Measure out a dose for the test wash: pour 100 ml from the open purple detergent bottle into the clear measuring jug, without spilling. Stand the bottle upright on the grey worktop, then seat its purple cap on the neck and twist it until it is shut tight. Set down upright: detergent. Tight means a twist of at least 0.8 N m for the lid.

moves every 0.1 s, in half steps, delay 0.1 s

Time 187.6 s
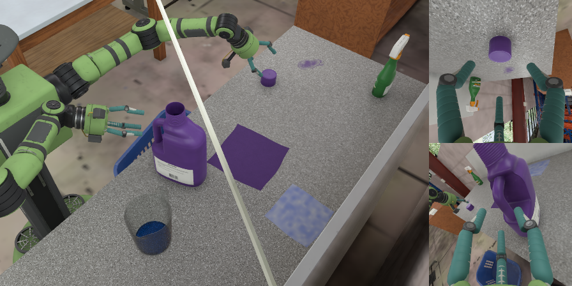C550 R450724451596526508508500400056e382699378 L546746544559579518437531571094e446716547

R571520505e519520518 L548564510
R564518501e515518515 L546562511
R552514500 L541554511
R536510498 L537546510
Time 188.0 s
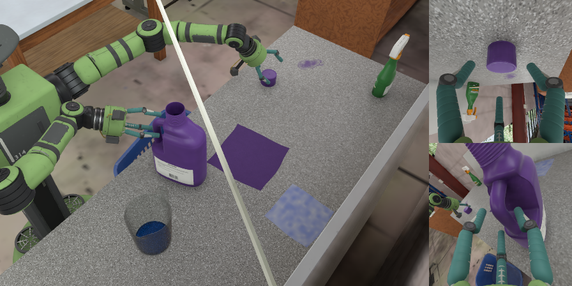C550 R460726452596527508508500400057e385701381 L553755546559579518437531571094e449714542

R522506500500500500460 L530534509e525496457
R510502498500500500460 L520524507e518494466
R502500499500500500460 L510512504
R500500500499500498460 L505506502
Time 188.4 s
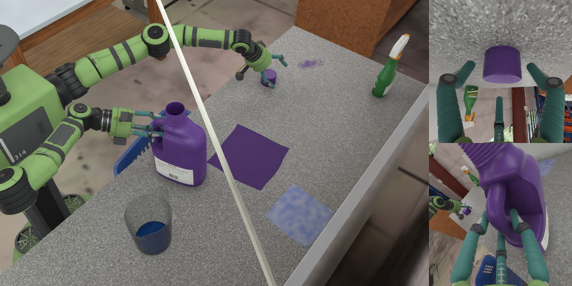C550 R463727452596527508508500400035e386702382 L557761547559579518437531571094e454714535

hold
hold
R502500499 L500500500500500500471
hold
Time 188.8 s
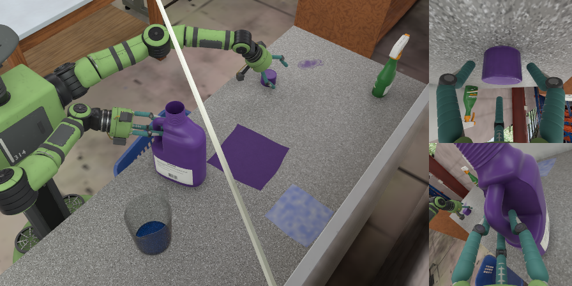C550 R463727452596526508508500400034e386703382 L558761547559579518437531571094e454714534

hold
hold
hold
hold
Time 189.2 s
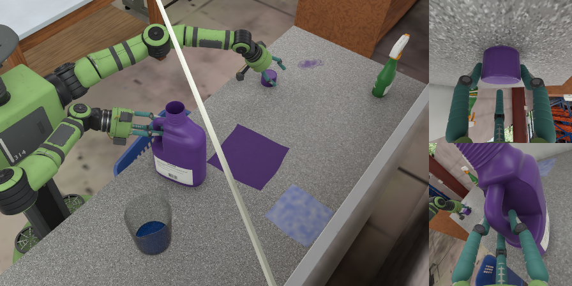C550 R463727452596527508508501400034e386703382 L558761547559579518437531571067e454714534

L500502500500500500490
L500502500500500500490
L500502500500500500490
hold
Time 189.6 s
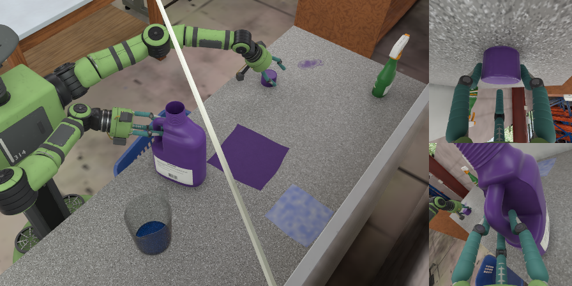C550 R463727452596526508508501400034e386703381 L558761547559579518437531571066e454714534

hold
hold
hold
hold
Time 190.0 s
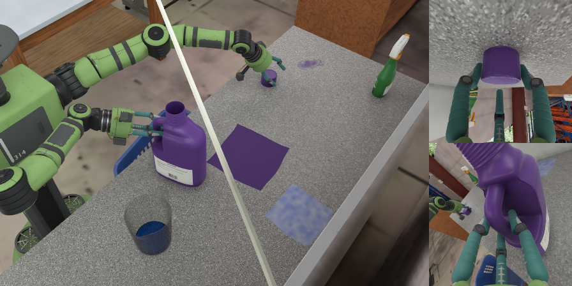C550 R463727452596526508508501400034e386703381 L558761547559579518437531571066e454714534

hold
hold
L501494502
L500480500
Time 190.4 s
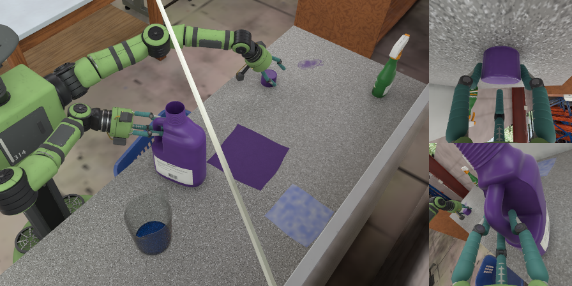C550 R463727452596526508508501400034e386703381 L558761547559579518437531571066e454714534

L493462499
L482444493
L469436489
L462430488
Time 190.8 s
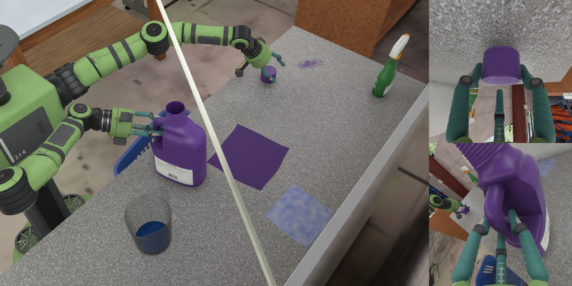C550 R463727451596526508508501400034e386703381 L555754547559579518437531571066e452711537

L467440490
hold
L490484498
hold
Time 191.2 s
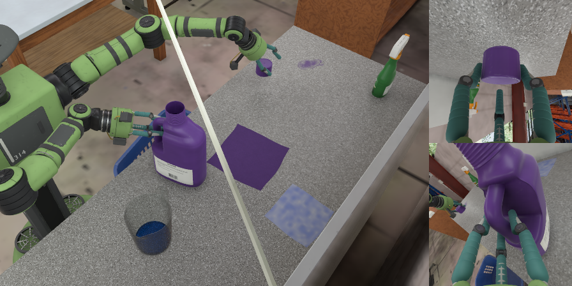C550 R463727452596526508508501400034e386703381 L551747545559579518437531571066e449710542

L500498500
hold
L499498498
L493488490498504501500
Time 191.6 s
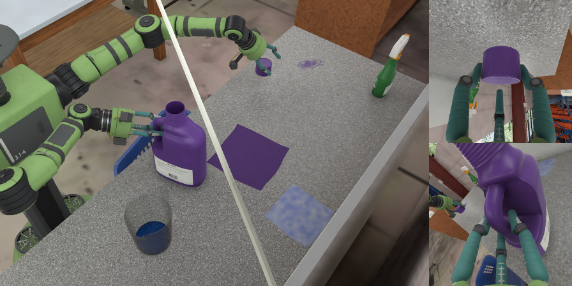C550 R463727452596526508508500400034e386703381 L551746545559579518437531571066e448710542

L485476476498506501500
L471454456497512503500
L458436437495518504500
L448418422492522508500
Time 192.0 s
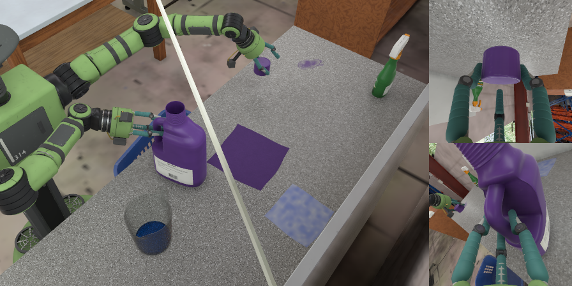C550 R464727452596526508508500400034e386703381 L548742541559579515439531573066e447710543

L441406412492526508500
L437402407493528509500
L434398404492528508500
L433400402492528508500
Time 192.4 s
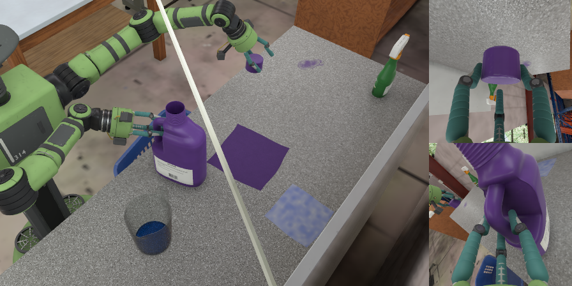C550 R463727452596526508508500400034e386703381 L539727527557582504449532580066e445708545

L433400402490528508500e497456484
L431404399490530508500
L430410395490532508500
L428416391492532506500
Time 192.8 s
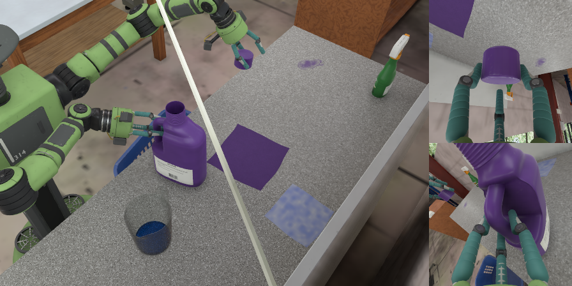C550 R464727452596526508508500400034e386703382 L527710510553584489462535586066e444699543

L426418390489532505500
L425422388488532503500
L425424388488534503500
L425426388488534503500
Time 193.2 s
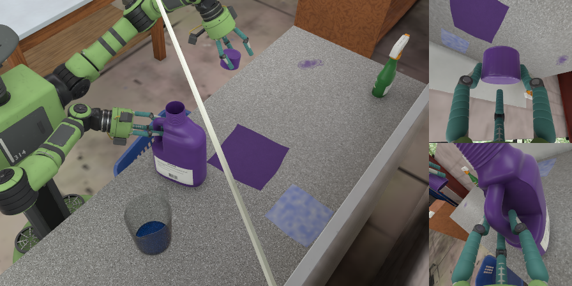C550 R463727452596526508508501400034e386703382 L515697492549584476477539589066e443691539

L425428388488534503500
L425436388487532501500
L425444388487532501500
L424454391487532499500e500476474
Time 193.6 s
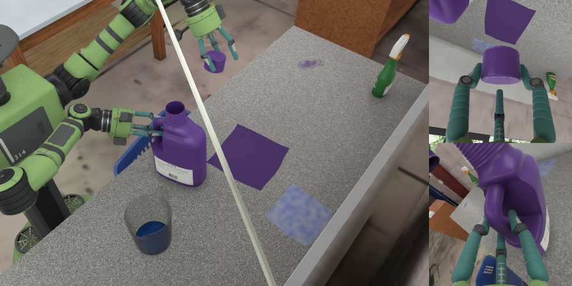C550 R463727452596526508508501400034e386703382 L504686474542582462492545589066e441684534

L424458391487532499500e502480473
L424462393486532497500
L426464392486532497500
L431470399486530497500
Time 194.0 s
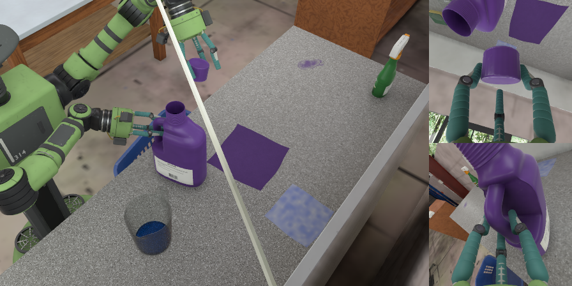C550 R464727452596526508508501400034e386703382 L492680457536579450508551586066e442681530

L438480409488526498500
L452498431491520499500
L467514453494514500500
L481522475496508500500
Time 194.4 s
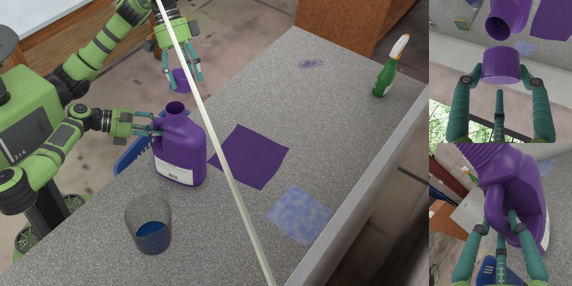C550 R463727451596526508508501400034e386703382 L484678445530576442518555582066e442679527

L492522490
L497516497
L500510500
hold
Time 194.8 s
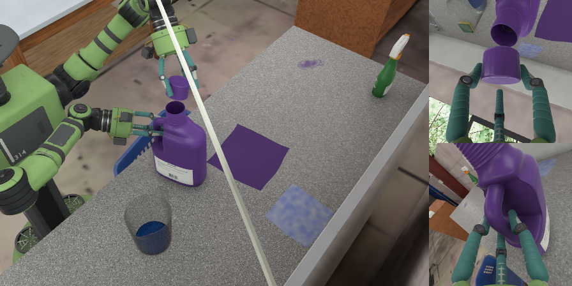C550 R464727452596526508508500400034e386703381 L482681443529575440521556580066e442680528

hold
hold
L500500500
L500506500
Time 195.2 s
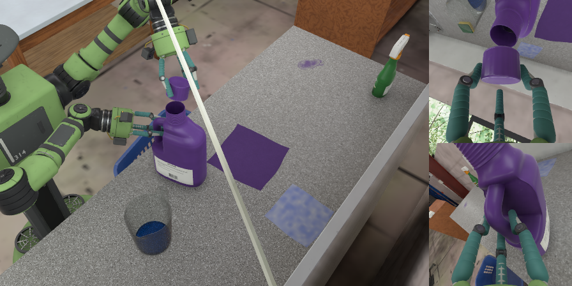C550 R464727452596526508508501400034e386703381 L482681443529575440521556580066e442681528

L499518498
L499532498
L499542498500502500500
L499544498
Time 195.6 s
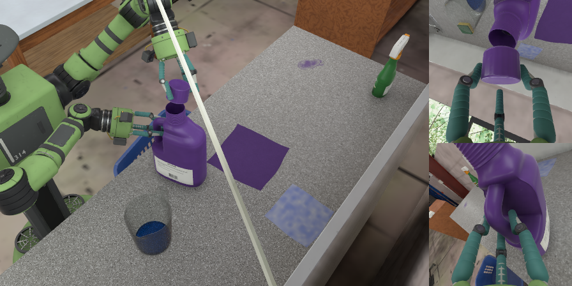C550 R464727452596526508508501400034e386703381 L482684443529575440521556580066e443682529

L497538497
L493526494
L489514489
L488506488504500498500
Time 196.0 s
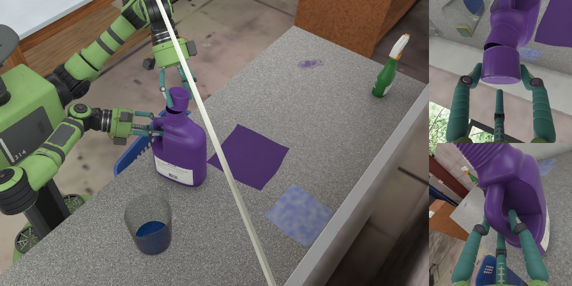C550 R464727452596526508508500400034e386703381 L481690442528575440521556580066e444685531

L488504488508500492500
L488504488515500485500e497484484
L489506489522500480500
L491508489525500477500
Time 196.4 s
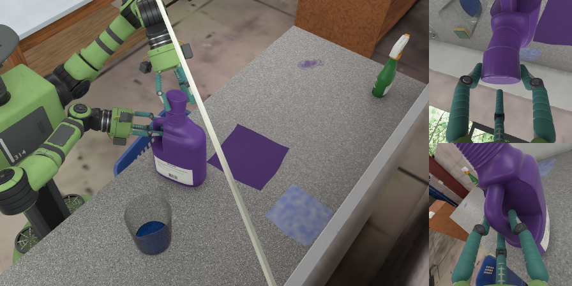C550 R463727451596526508508501400034e386703381 L479691440534577445525549584066e443682529

R500500500498498501500 L492510490525500477500
L493510494522500480500
L497512497517500484500
R501500502 L498510501513500490500
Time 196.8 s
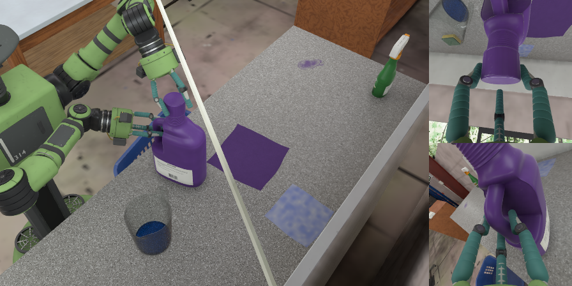C550 R463728451596526508508501400034e386703381 L478692439542578454529536589066e442679527

L500508500
hold
L500502500
hold
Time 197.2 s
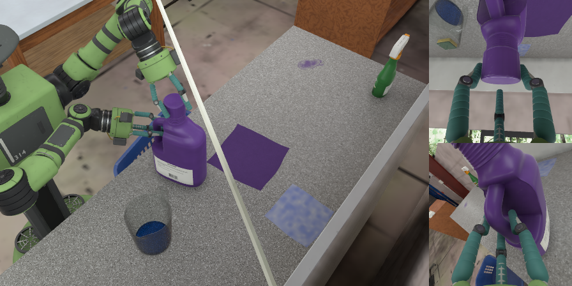C550 R463727451596526508508501400034e386703381 L478694439545579458530531590066e441678526

hold
L500510500
L501520502
L501530502
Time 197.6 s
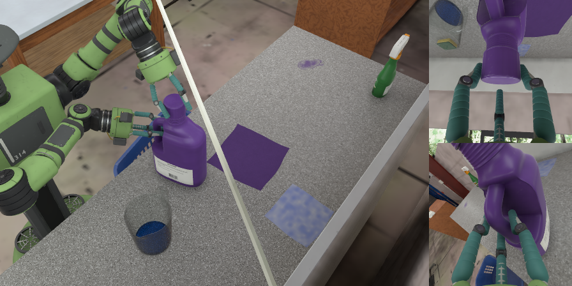C550 R463727451596526508508501400034e386703381 L478694439545579458531531590066e441678526

L502532504
L501524502
L501514502500500500528
hold
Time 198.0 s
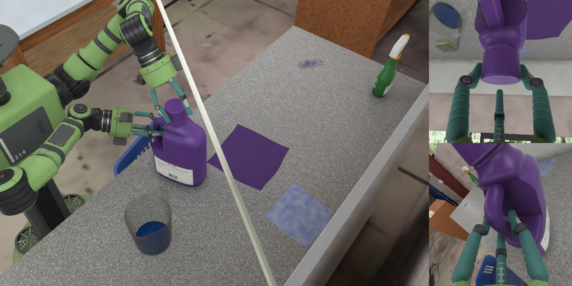C550 R464727452596526508508501400034e386703381 L479699439545579458530531590066e442680527

hold
L500500500
hold
L498502501505500507500
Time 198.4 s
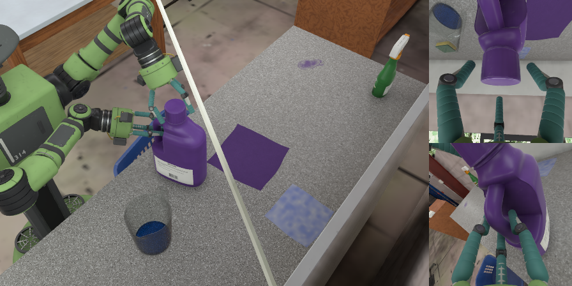C550 R464727452596526508509501400034e386703381 L479699439545579458531531590094e442680528

L497506503513500514500
L493512505524498527500
L490516508533492538500
L489516509537472547500
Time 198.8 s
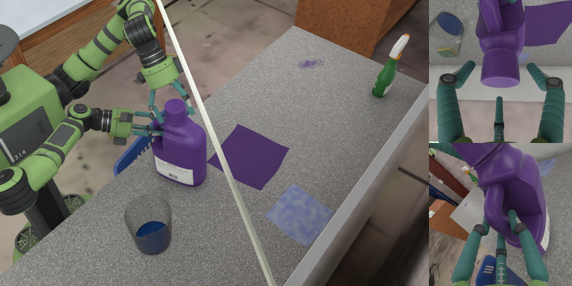C550 R464727452596526508508501400034e386703381 L478700440538586465527526593094e442678525

L487516510537448552500
L487516510531420554500e498468397
L487514510524396553500e501480404
L490510507514382544500e503490425
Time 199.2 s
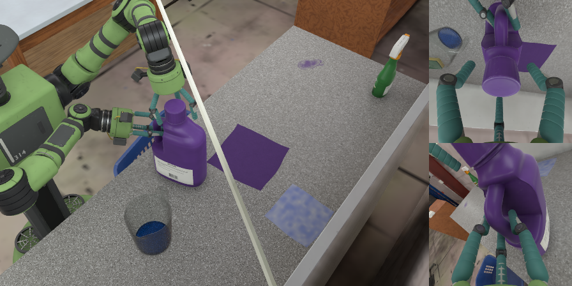C550 R463727451596526508508501400034e386703381 L476703442514599493485509598094e442671506

L493508505508374534500e507500449
L494504502502370521500e506504474
L496502502500368511500e505504487
L498500501500368504500e501504497
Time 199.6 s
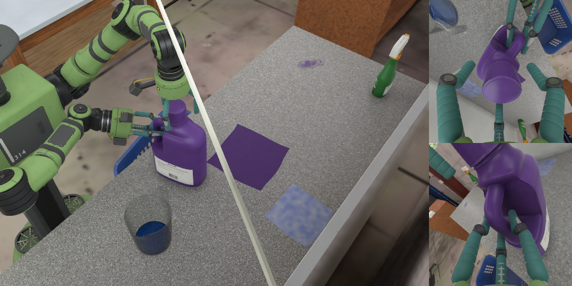C550 R464727451596526508508501400034e386703381 L475704442501600500430501571094e443671500

L498500501498372501500e501502502
L500500500500390500500
L500500500500414500460e500500500
L500500500500446500460
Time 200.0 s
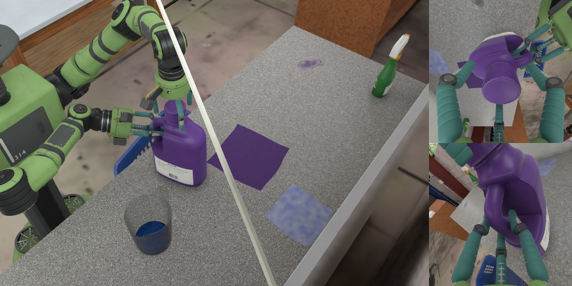C550 R464727452596526508508501400034e386703381 L475704442500600500401500512094e443671500

L500500500500472500460
L500500500500490500460
L500502500500496500490
L500502500500500500490
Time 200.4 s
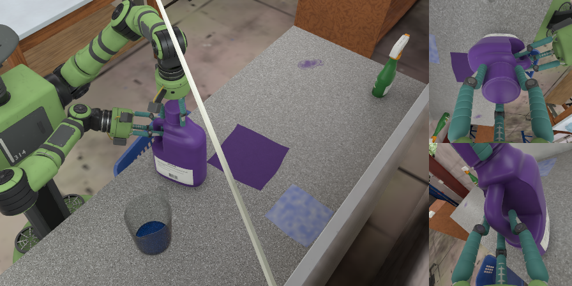C550 R463727451596526508508501400034e386703381 L475704442500600500400500495056e443671500

L500502500500502500490
L500502500500520500500
L500504500500542500500
L500506500500574500500
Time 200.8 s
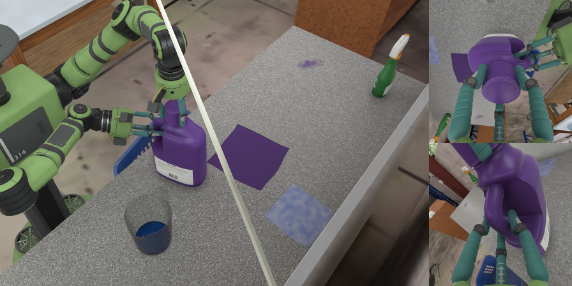C550 R463727451596526508508501400034e386703381 L475704442500600500400500503056e443672500

L500506500500598500500
L500508500500616500500
L503510501500626500500
L503510501501630502500e520524502
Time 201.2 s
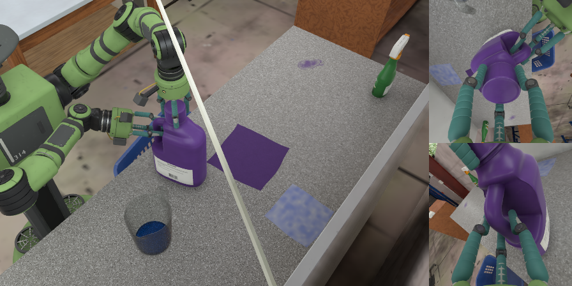C550 R463727451596526508508501400034e386703381 L475704442501600500413500549056e444673500

L503510501501630502500e522526501
L503510501501630502500e520526500
L503510501501630502500e518522501
L501510502501630502500e515520500
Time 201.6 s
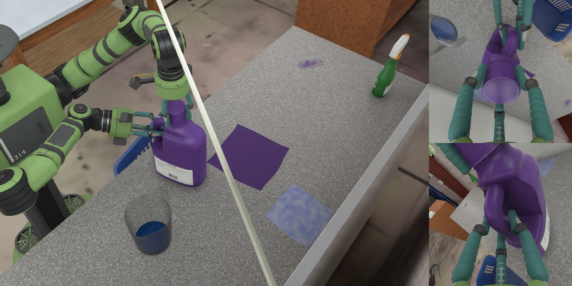C550 R464727451596526508508501400034e386703381 L475704442501600500474500597056e448677500

L503510501501630502500e511512500
L503510501501630502500e506508500
L503510501503630501500
L503510501503630501500e502502499
